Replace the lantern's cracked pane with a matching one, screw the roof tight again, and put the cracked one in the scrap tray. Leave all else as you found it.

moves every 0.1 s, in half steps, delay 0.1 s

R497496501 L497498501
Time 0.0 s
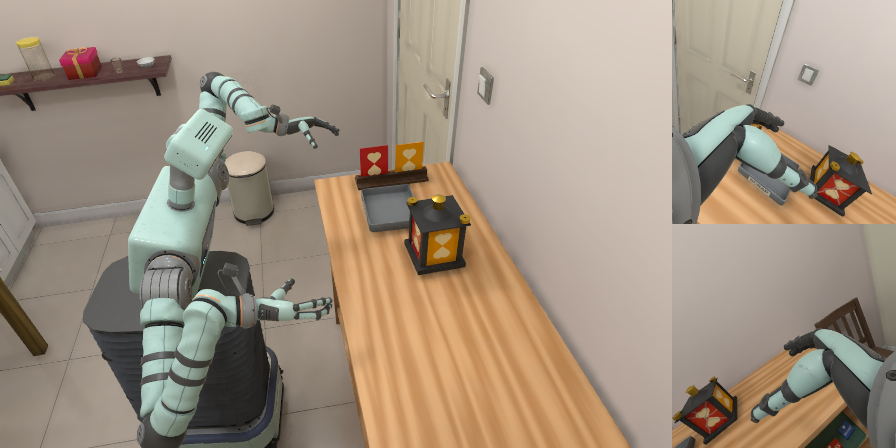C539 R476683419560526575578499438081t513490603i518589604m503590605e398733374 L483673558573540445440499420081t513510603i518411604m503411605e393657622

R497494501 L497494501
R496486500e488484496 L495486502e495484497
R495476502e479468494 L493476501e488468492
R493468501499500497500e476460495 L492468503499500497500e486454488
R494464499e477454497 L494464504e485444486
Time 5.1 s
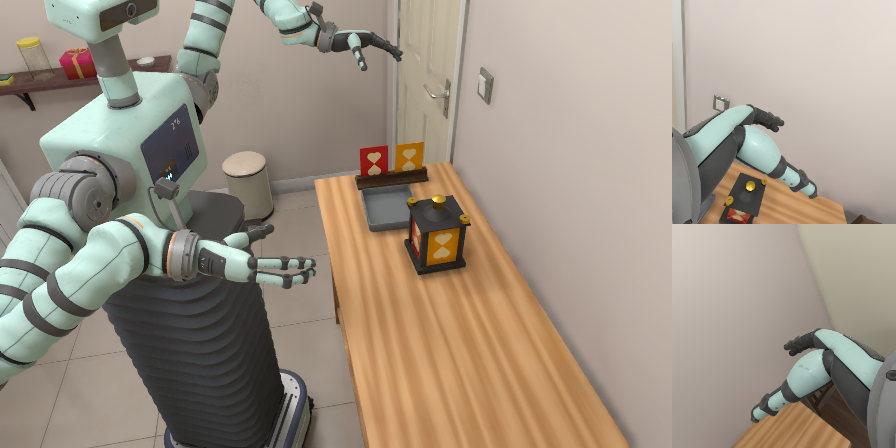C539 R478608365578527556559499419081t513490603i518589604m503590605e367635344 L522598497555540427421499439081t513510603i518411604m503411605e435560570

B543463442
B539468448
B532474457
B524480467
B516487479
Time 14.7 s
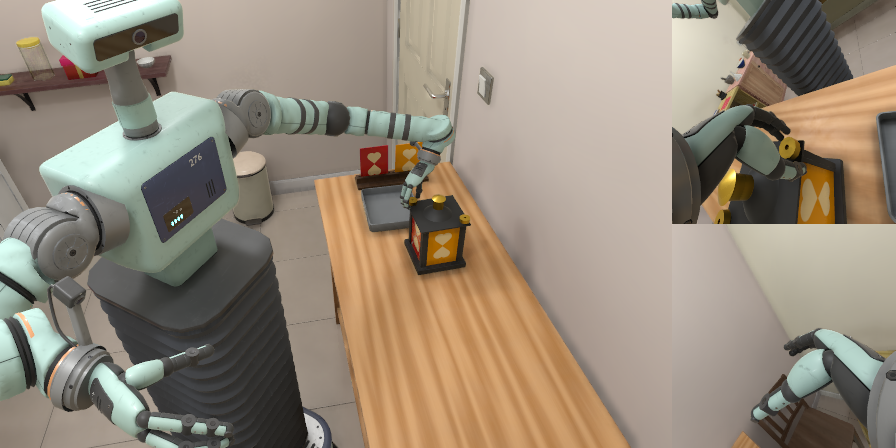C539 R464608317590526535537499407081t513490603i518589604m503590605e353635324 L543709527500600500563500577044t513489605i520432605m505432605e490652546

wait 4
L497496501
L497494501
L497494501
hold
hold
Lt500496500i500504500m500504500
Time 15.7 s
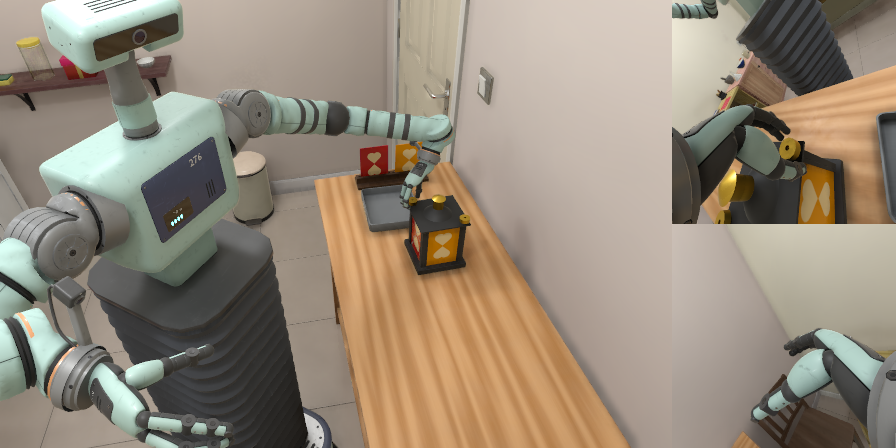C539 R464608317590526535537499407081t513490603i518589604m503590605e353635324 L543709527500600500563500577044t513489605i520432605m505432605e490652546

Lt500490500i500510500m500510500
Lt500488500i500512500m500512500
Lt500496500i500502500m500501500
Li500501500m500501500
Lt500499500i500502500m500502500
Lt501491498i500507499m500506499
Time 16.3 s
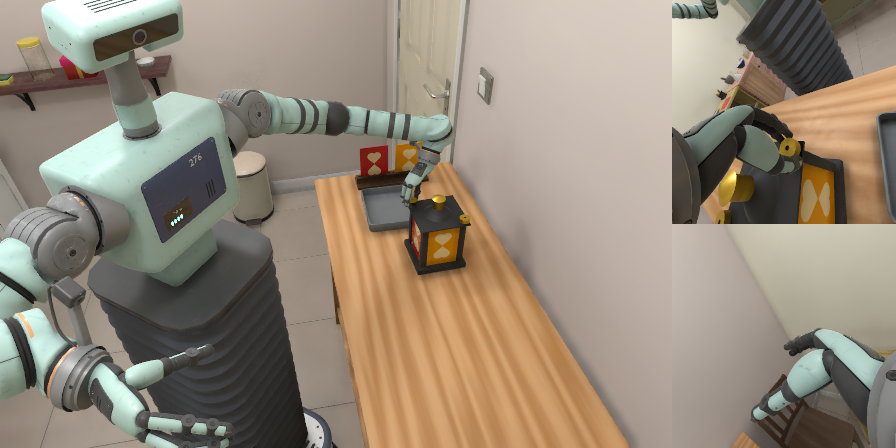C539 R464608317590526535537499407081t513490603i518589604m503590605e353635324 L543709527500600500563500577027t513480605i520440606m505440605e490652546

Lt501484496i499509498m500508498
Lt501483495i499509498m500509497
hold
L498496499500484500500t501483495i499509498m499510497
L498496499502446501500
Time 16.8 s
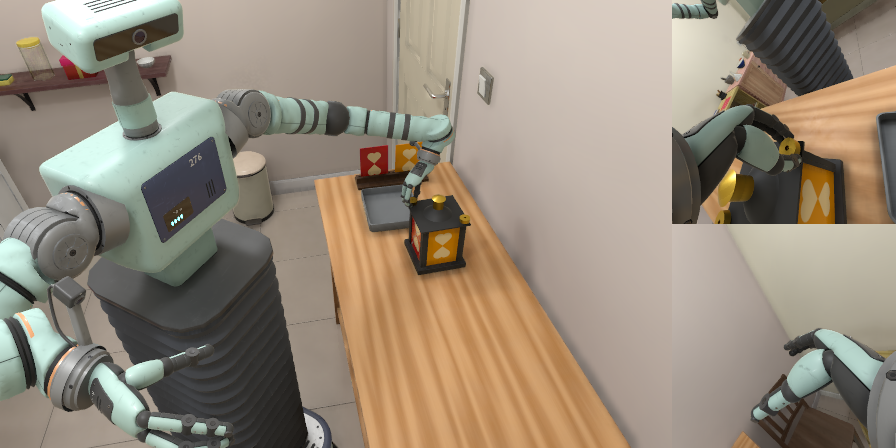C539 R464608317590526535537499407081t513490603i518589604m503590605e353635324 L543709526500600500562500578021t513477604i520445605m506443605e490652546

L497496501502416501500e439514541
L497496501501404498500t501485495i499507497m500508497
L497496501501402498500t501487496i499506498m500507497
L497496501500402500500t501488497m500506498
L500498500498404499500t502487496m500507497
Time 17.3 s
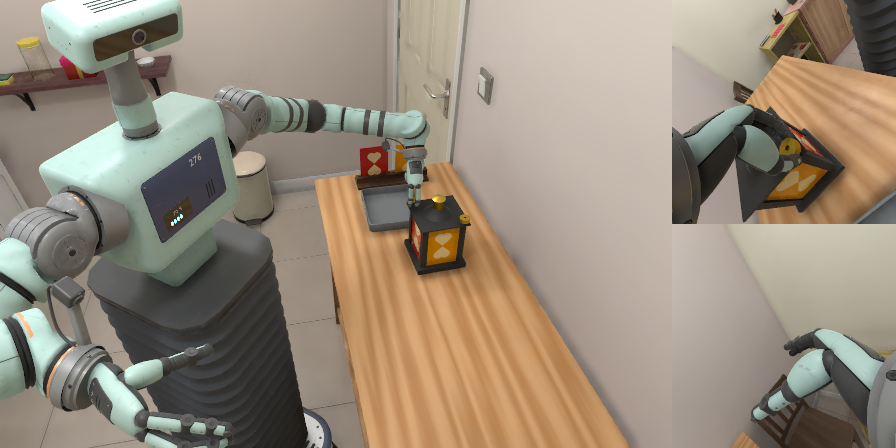C539 R464607318590526535537499407081t513490603i518589604m503590605e353635324 L542709526499600501485499599021t512477604i520445605m505443605e474654556

L500498500499404497500t502485496i498508498m500509497
L499496502501408498500e441492524
L499496502501416498500t501484495i498509497
L499498502500422500500t500485495e468506506
L499498502500426500500
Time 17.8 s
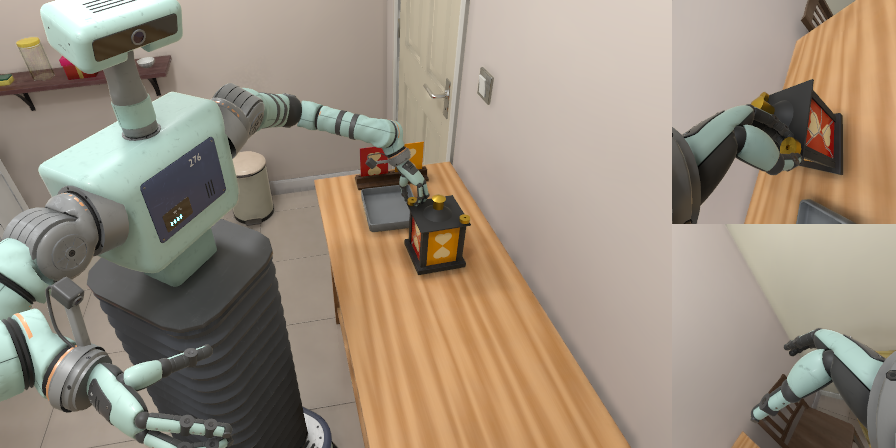C539 R464608317590526535537499407081t513490603i518589604m503590605e353635324 L542709526499600500415499553021t514477604i520444605m505443605e457653564

L499498502501424498500t500486496i499509498m500508497e480542481
L497496501501418498500
L499496502500412500500
L499498502500406500500e513576437
L499496502501402498500
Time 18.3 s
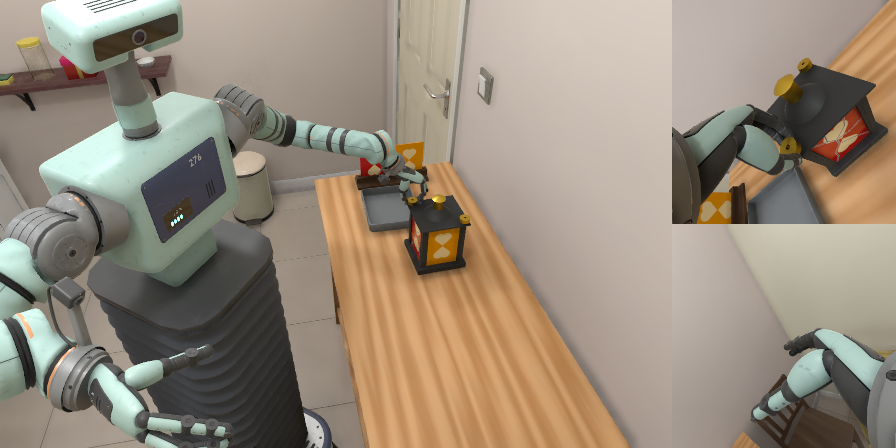C539 R464608317590526535536499407081t513490603i518589604m503590605e353635324 L543709526499600499403499477021t514477604i521444605m505443605e453665557

L498496504501402498500t499488497i498508498m500507498
L498496504502402501500i498507498m500506498
L498496504502404501500t499488497
L498496504502410501500t498489497i499506498m500504498
L496496503502416501500t499489497i499505499
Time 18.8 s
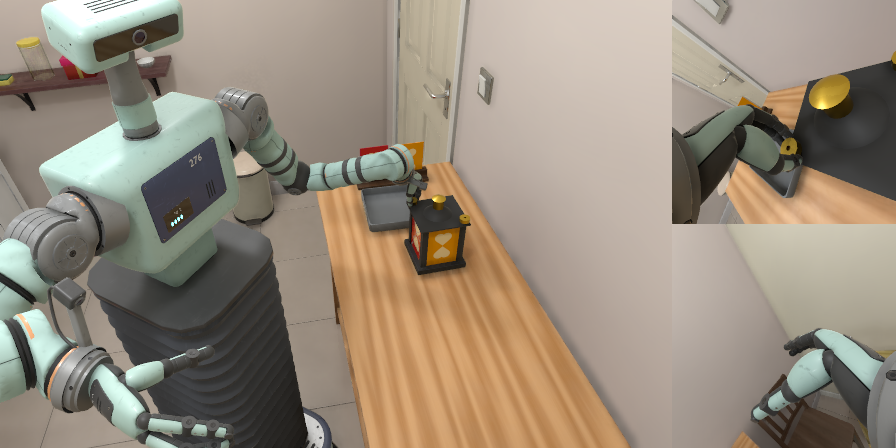C539 R464608317590526535536499407081t513490603i518589604m503590605e353635324 L543709526501600499460499408021t513478605i520445605m505444605e463686528

L496496503502428501500t499489497i499504499
L496496503502448501500t500488497i499505499
L495496502502468501500
L494496504502486501500t500487496i499507498m500506498
Lt500488497
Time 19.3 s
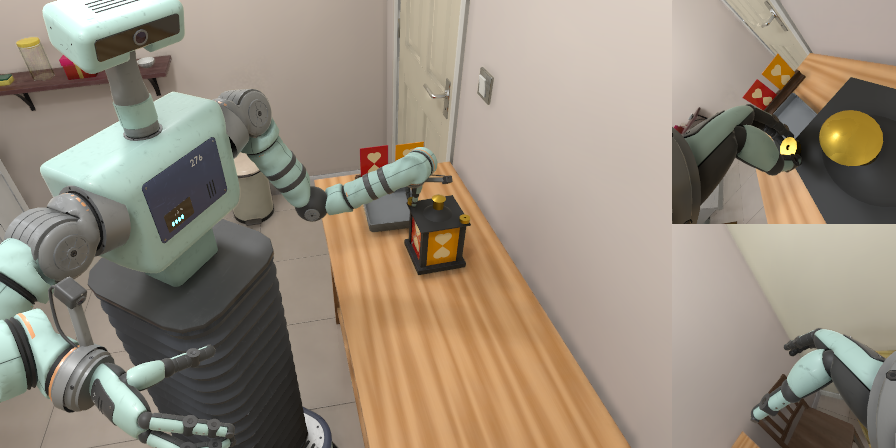C539 R465608317590527535537499407081t513490603i518589604m503590605e353635324 L543709526500600499510499401021t513477604i520444606m505443605e474689502

Li499507498
hold
L497496501500500500500
hold
hold
hold
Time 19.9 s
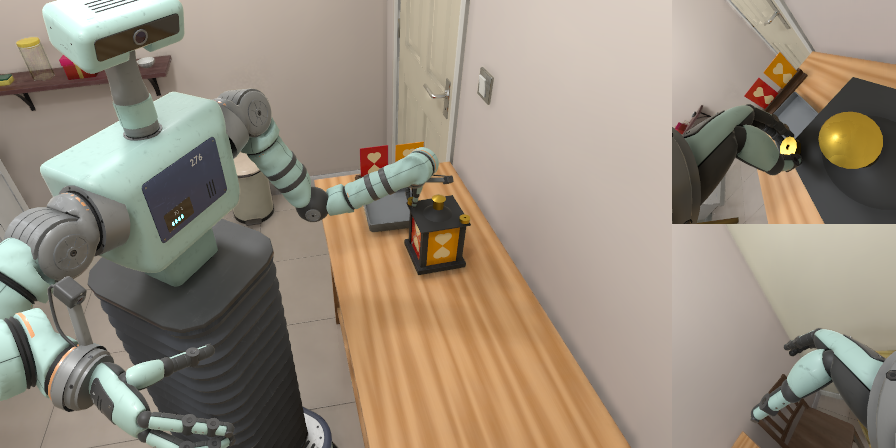C539 R464608317590526535537499407081t513490603i518589604m503590605e353635324 L543709526500600499511499401021t513477604i521444606m505443605e474689501

Lt500492498i499505499m500504499
Lt500498500i500502500m500501500
Lt500501500i500499500m500499500
Lt500501500i500499500m500499500
Lt500502500i499498500m500498500
Lt500503500i499498500m500498500
Lt500505500i499495500m500495500
Li500495499m500497500
Li500497500
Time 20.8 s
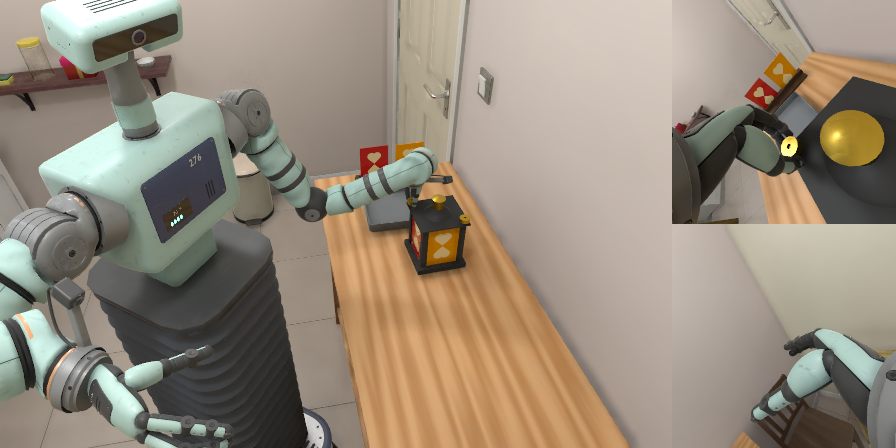C539 R464608317590526535537499407081t513490603i518589604m503590605e353635324 L543708526500600500511500401029t513481605i520440606m505439606e474689501

Lt499501500i500499500
L499498502500510500500
L500498504501548498500i500501500e463510553
L499496506499586497500
L497496505498604499500e432484647
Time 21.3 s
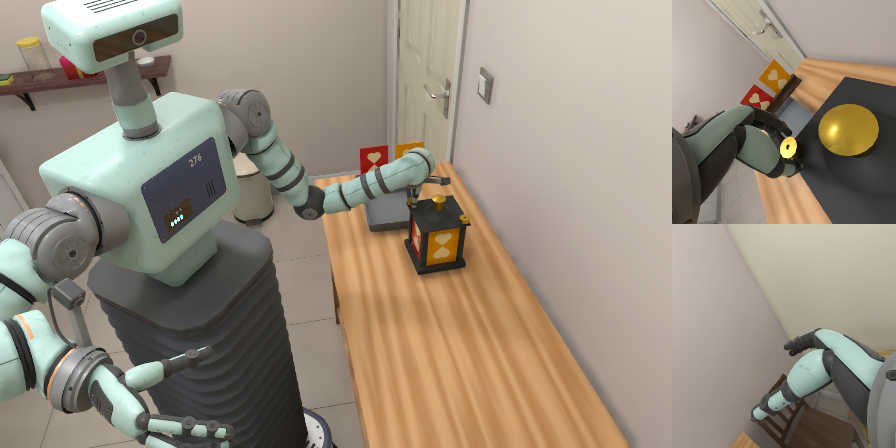C539 R464608317590526535537499407081t513490603i518589604m503590605e353635324 L543708526500600500495500400034t513484605i520437606m505437606e471690506

L496498503499606502500
L496500500499606502500e446434654
L498500499497606501500
L498500499496606503500
L500498500497606501500
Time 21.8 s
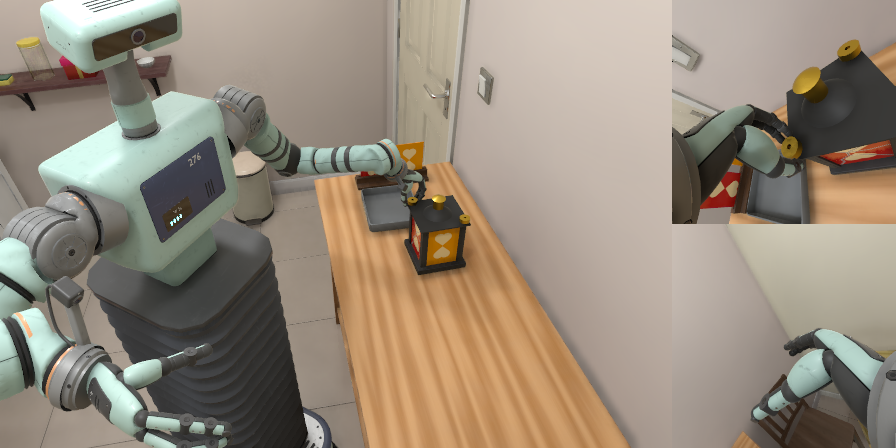C539 R464607318590526535537499407081t513490603i518589604m503590605e353635324 L542709526500600501414500450034t512484605i520437606m505437606e455677545

L500496500498602499500
L500496500496596500500e506424552
L501496503496588500500
L501496503498582499500e525458517
L502496501498582499500
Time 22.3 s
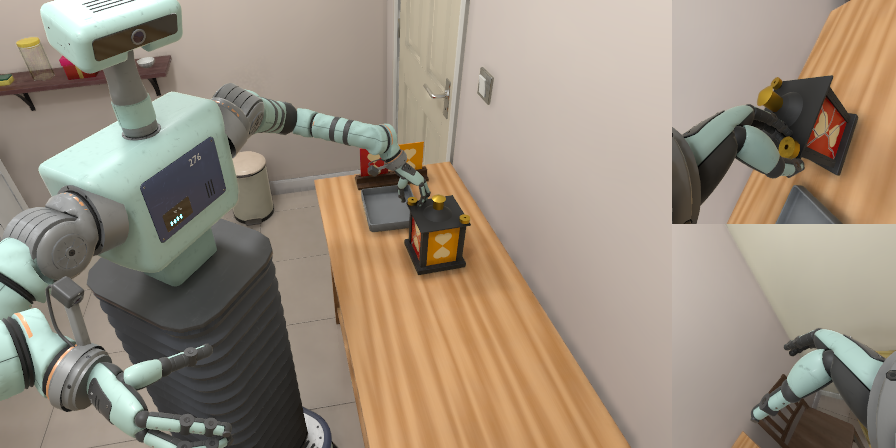C539 R464607317590526535537499407081t513490603i518589604m503590605e353635324 L542709526499600500408499539034t512484605i520437606m505437606e455656563

L502496501497586501500e543496490
L502496501500596500500
L501496498500602500500
L501496498500604500500
L500496500499604502500
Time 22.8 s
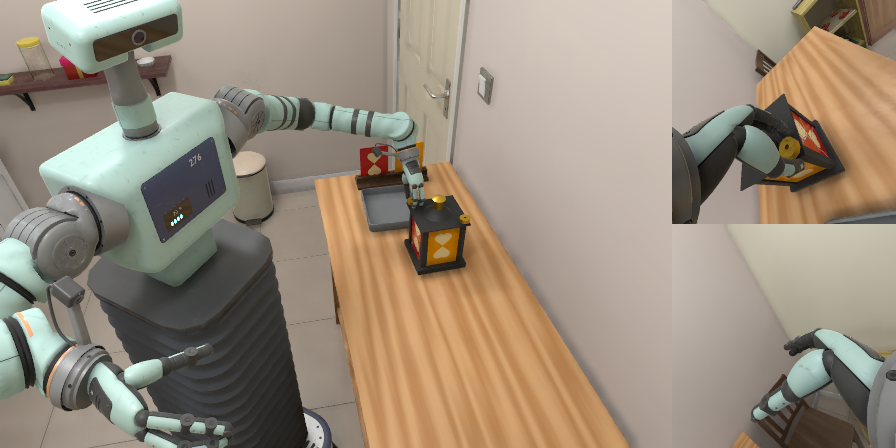C539 R464607318590526535536499407081t513490603i518589604m503590605e353635324 L543709526499600501471499596034t512484605i520437606m505437606e468654559

L500496500499606502500
L500494500502598501500
L500494500503572499500
L497496501502542501500
L496498503502520501500
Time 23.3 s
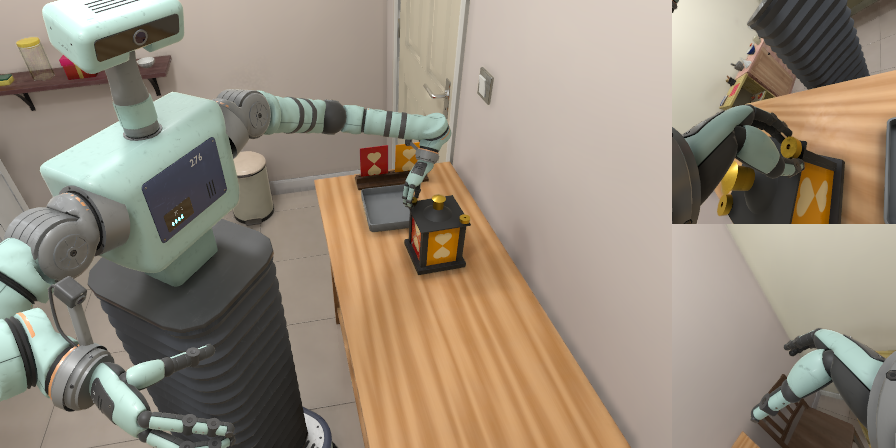C539 R465608317590527535536499407081t513490603i518589604m503590605e353635324 L543708526500600500556500583034t512484605i520437606m505437606e488652547

hold
L497496501
hold
Lt500496500i500505500m500504500
Lt500494500i500507500m500506500
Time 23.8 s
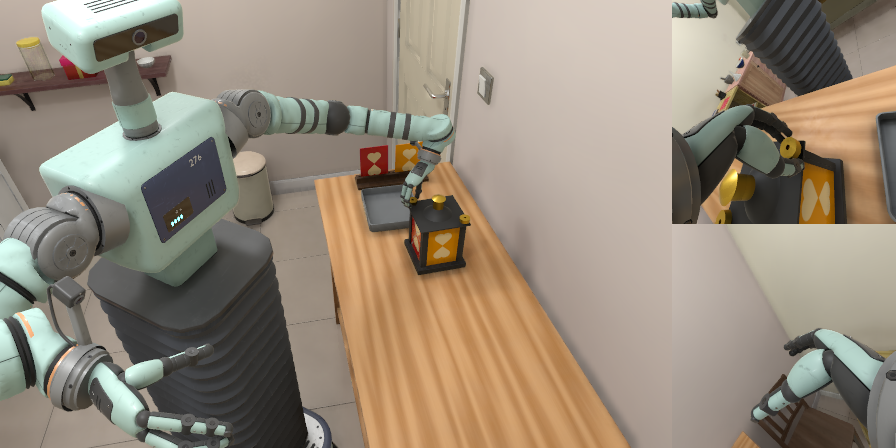C539 R464607318590526535537499407081t513490603i518589604m503590605e353635324 L543708526500600500564500577034t512484605i520437606m505437606e490651546

hold
Lt500498499i500502499m500501499
Lt501495499i499504499m500502499
Lt501490497i499506498m500505498
L497498501500490500500t501487497i499507498m500506498
L498498499500454500500
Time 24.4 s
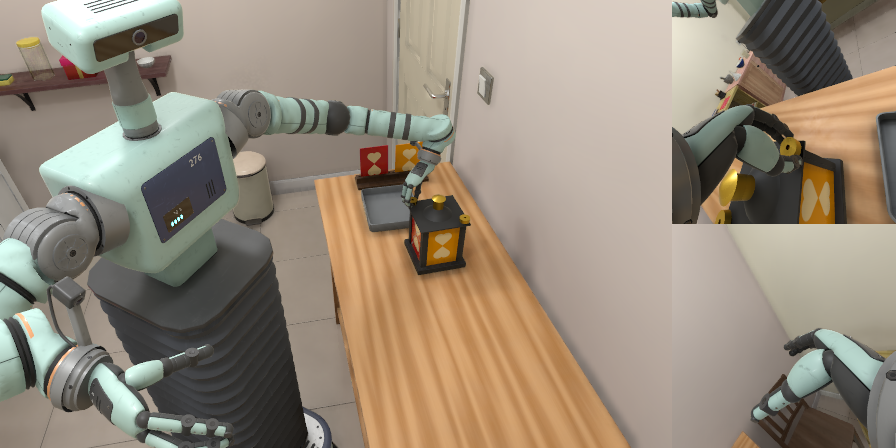C539 R464608317590526535537499407081t513490603i518589604m503590605e353635324 L543709526500600501563500577023t513478604i520443605m505442605e490651546

L498496499500418500500i499507498m500506498
L497496501501404498500e425512548
L497496501499402497500
L497496501498402499500
L498498499500402500500
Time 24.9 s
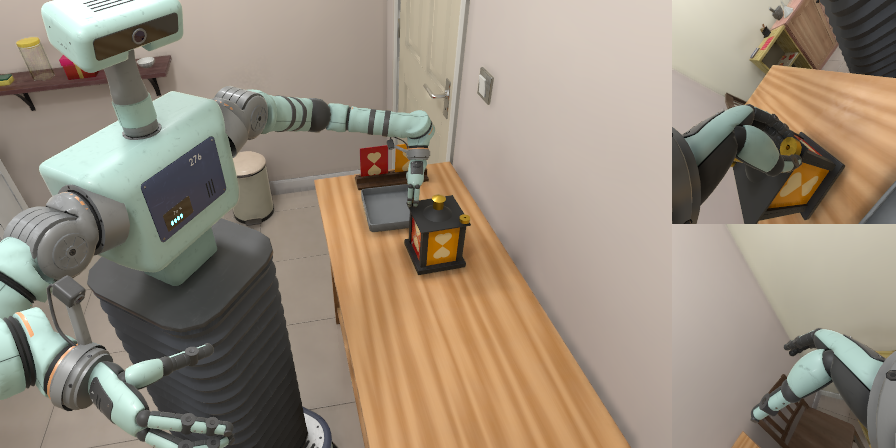C539 R464607318590526535537499407081t513490603i518589604m503590605e353635324 L543709526499600501497499600022t512478604i520444605m505443605e475653556

L498498499501404498500
L498496499499408497500e442492527
L498496499499416497500
L498498499498424499500e469500509
L498498499500428500500
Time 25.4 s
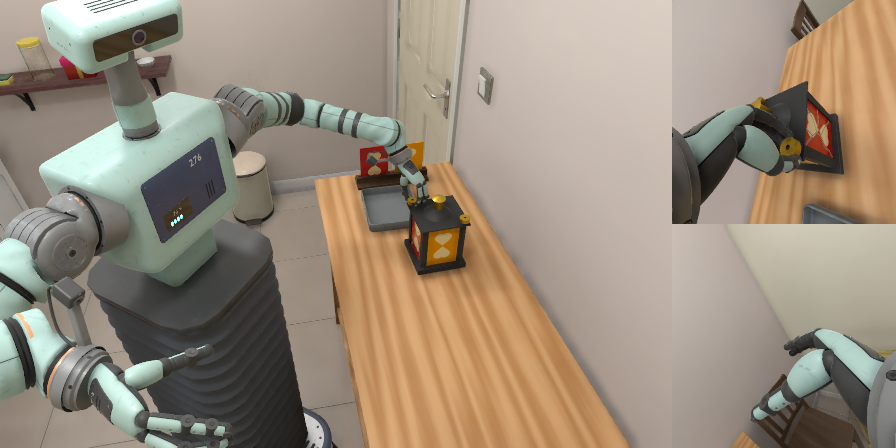C539 R464608317590526535537499407081t513490603i518589604m503590605e353635324 L543708526499600500421499561022t512478604i520444605m505443605e458651564

L498498499500426500500e480538486
L498498499500420500500
L499498502500412500500e496570458
L500496500503406499500
L500496500503402499500t502488497
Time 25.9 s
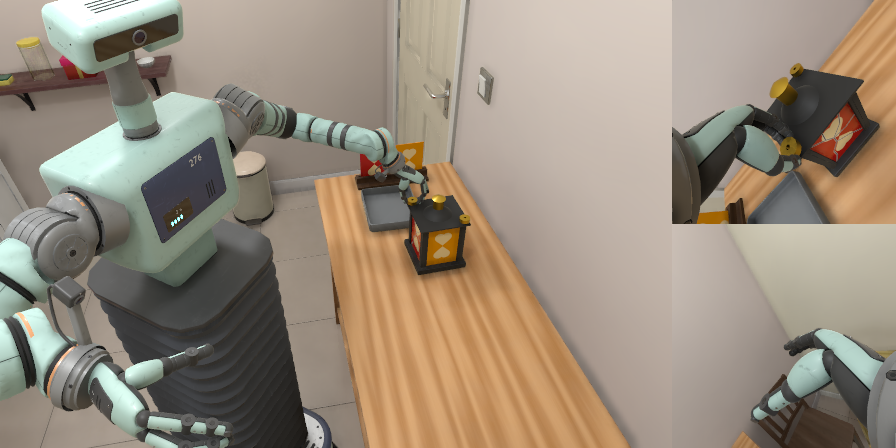C539 R464607318590526535536499407081t513490603i518589604m503590605e353635324 L543709526499600498400499490022t512478604i520444605m506443605e454662559

L500498500502402501500
L500498500502402501500
L500496500502404501500
L499496502502406501500
L499496502502414501500
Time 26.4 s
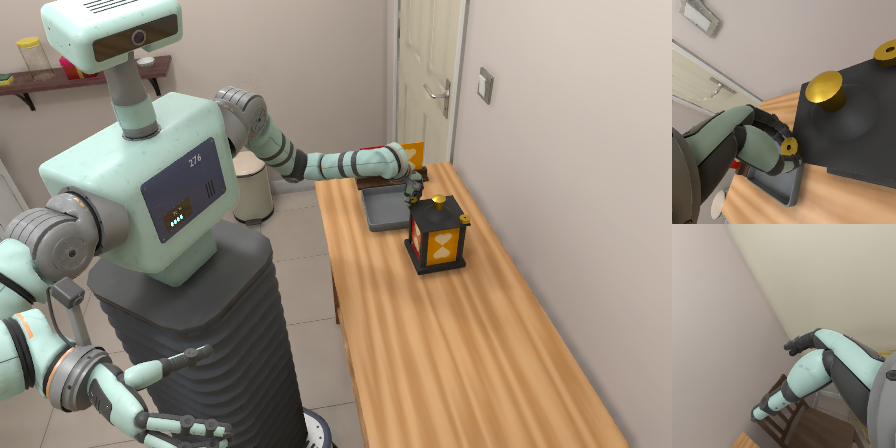C539 R464608317590526535536499407081t513490603i518589604m503590605e353635324 L543708526501600498449499414022t513479604i520444605m506444605e462684533

L500496500503424504500t502485496i499505499m500503499
L498496499503444504500e543504394
L498496499501464503500
L497498501502482501500
hold
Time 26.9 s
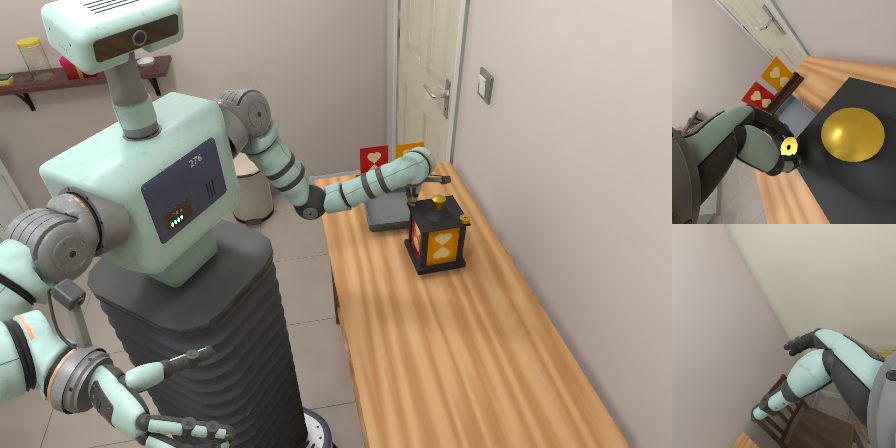C539 R464608317590526535536499407081t513490603i518589604m503590605e353635324 L543708526501600499509499400022t513478604i520444605m506444605e473689503

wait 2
Lt501491498i499505499m499503499
Lt500497500i500501500m500501500
Lt500501500i500499500m500499500
Lt500501500i500499500m500498500
L499498502t500502500i500498500m500498500
Lt500502500i500497500m500497500
Lt500504500i500495500m500496500
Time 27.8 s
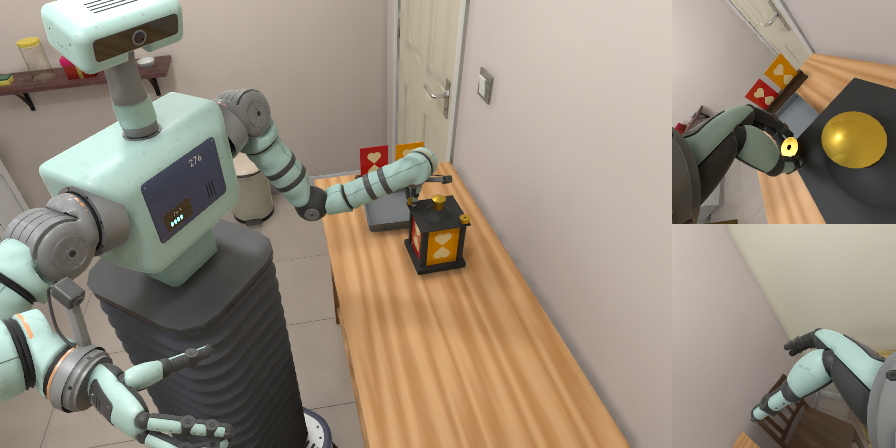C539 R464608317590526535537499407081t513490603i518589604m503590605e353635324 L543708526501600500511500401026t513480605i520442606m505442605e474689502

hold
hold
Lt500501500m500499500
L499496502500510500500e493502501
L499496502498548499500e465508543
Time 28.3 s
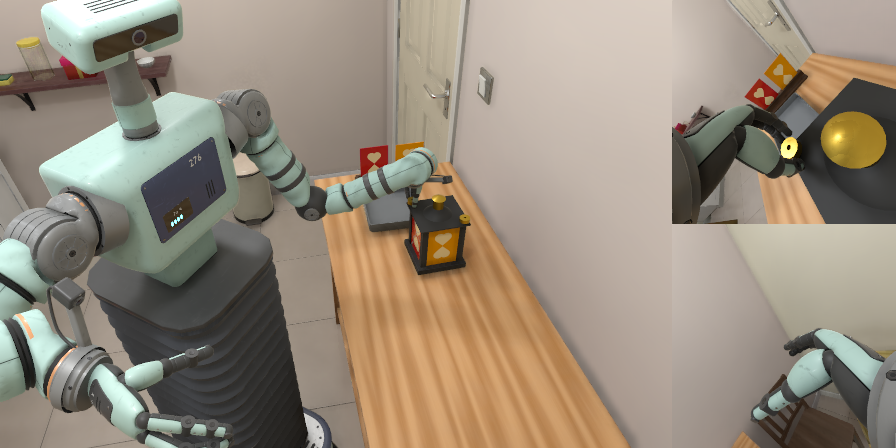C539 R464608317590526535537499407081t513490603i518589604m503590605e353635324 L543708526501600500511500401034t513484605i521437606m505438605e474689502

L500498504498586499500
L498498504500602500500
L496500503499606502500e439460659
L497500501499608502500
L498500499497608501500
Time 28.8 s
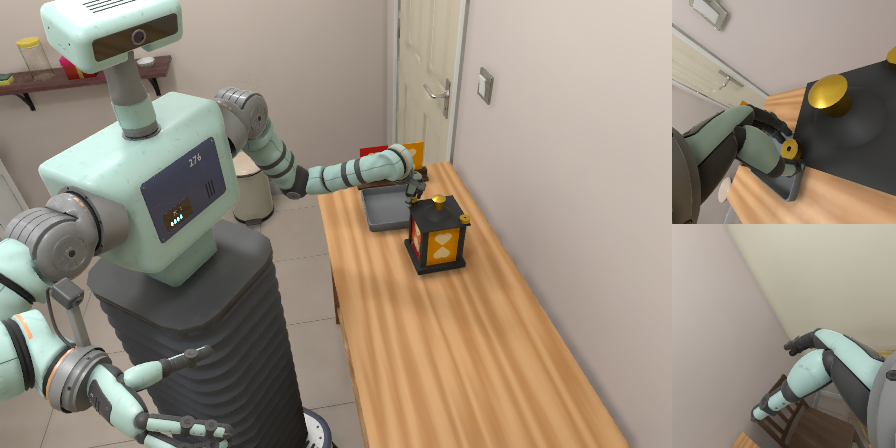C539 R464608317590526535537499407081t513490603i518589604m503590605e353635324 L543708526500600501440501420034t513484605i521437606m505438605e460686530

L498498499496606503500
L498496499497604501500
L498496499497602501500
L500496500497596501500
R500498500 L502496501496586498500e517440533
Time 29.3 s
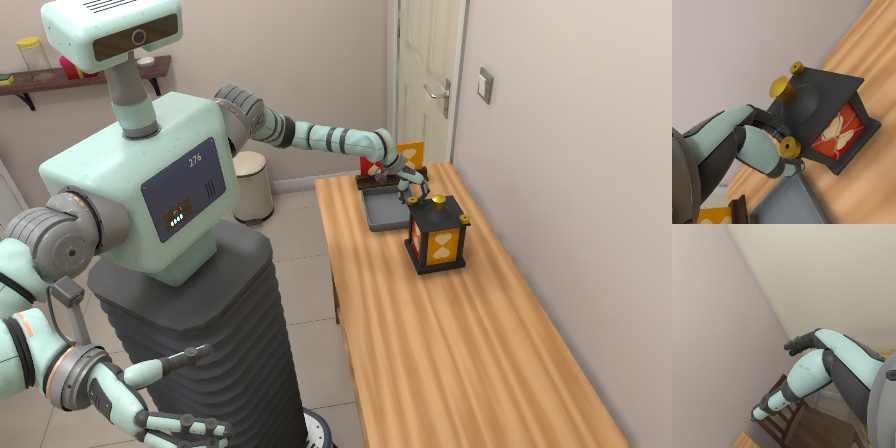C539 R464607317590526535537499407081t513490603i518589604m503590605e353635324 L542709526499600501400499507034t513484605i521437606m505438605e453663558

L501496503496580498500e522462515
L501498503497582501500
L502498501499588502500e546494489
L500496500500596500500
L499496497498602499500
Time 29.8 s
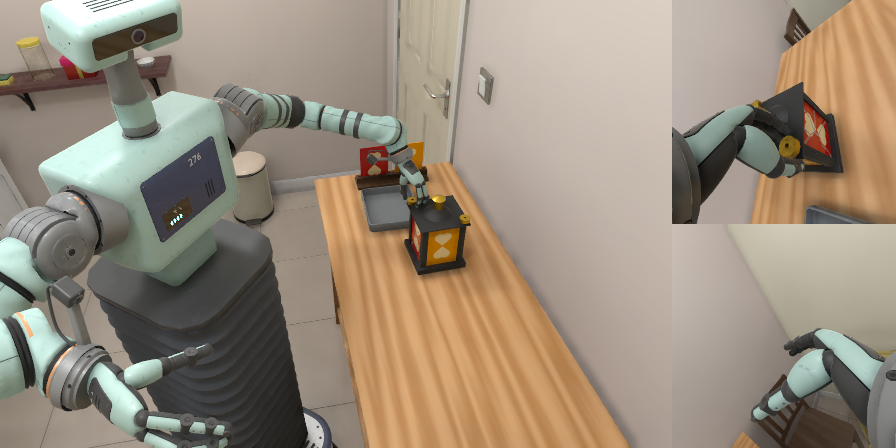C539 R464607318590526535537499407081t513490603i518589604m503590605e353635324 L542709527499600501437499577034t513484605i521437606m505438605e461654562

L501496498500604500500
L501496498500604500500
L500496500501606503500
L499496502502600501500
L499496502502572501500
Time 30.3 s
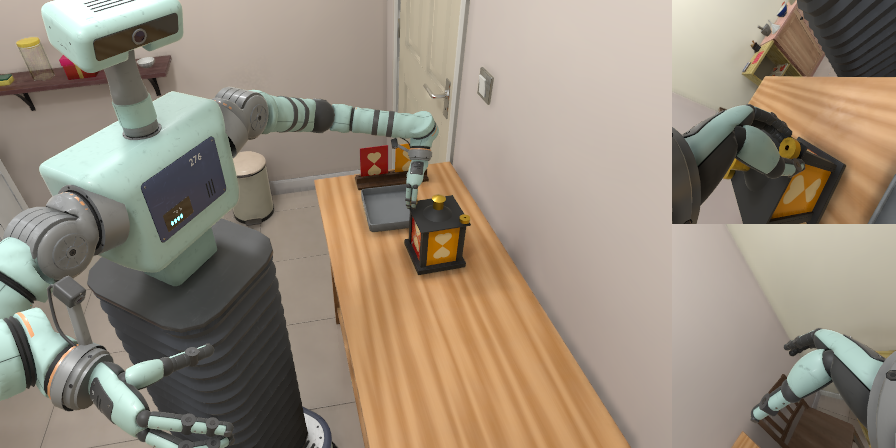C539 R464608318590526535536499407081t513490603i518589604m503590605e353635324 L543709526500600500530500595034t513484605i521437606m505438605e482653552

L498496499502542501500
L497496501502520501500
hold
hold
hold
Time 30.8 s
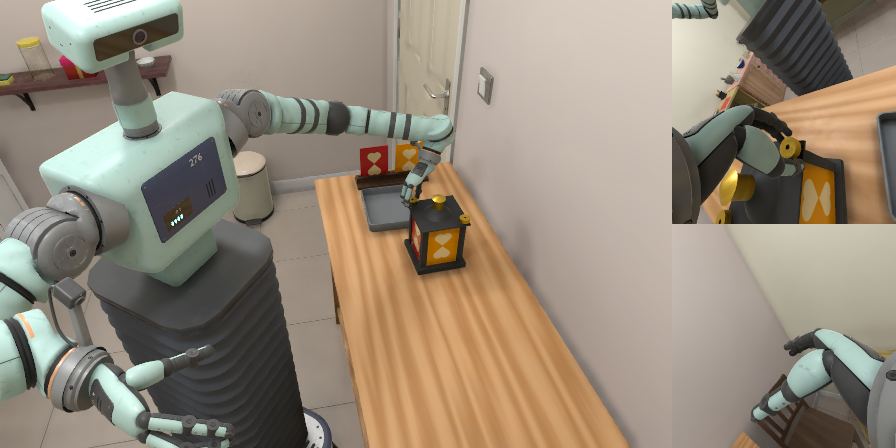C539 R464608317590526535537499407081t513490603i518589604m503590605e353635324 L543709526500600500564500577034t513484605i521437606m505438605e490651546

Lt500496500i499504500m500503500
Lt500494500i499506500m500505500
Lt500494500i500506500m500505500
Lt500498500i500503500m500502500
Lt500496499i500502499m500501499
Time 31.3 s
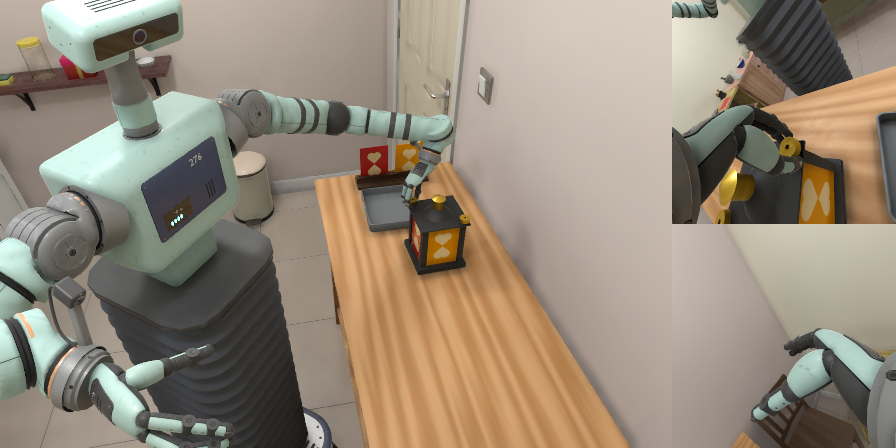C539 R464608317590526535537499407081t513490603i518589604m503590605e353635324 L543709526499600500563500577025t513479605i520442606m505441605e490651546

Lt500491498i499504499m500504499
Lt501487496i499506498m500506498
L498496499
L498496499500490500500t501488497i499507498m500507498
L496496498501454498500
L496496498501418498500
L497496501500404500500e425514548
